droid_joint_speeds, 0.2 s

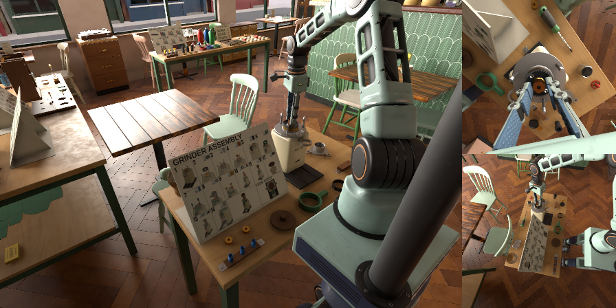R joints 40 37 18 87 -13 58 -82, 514 -260 251, -1 0 -100, 89 -45 0, 31. Torso joints 423. Base. Camera -136 486 734, 68 -46 -57, -58 -82 -3

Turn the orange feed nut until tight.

[0.38, 0.09, 0.57, -0.01, -0.42, 0.07, -1.80, 0.78, -0.005, 0.000, 0.000, 0.00]
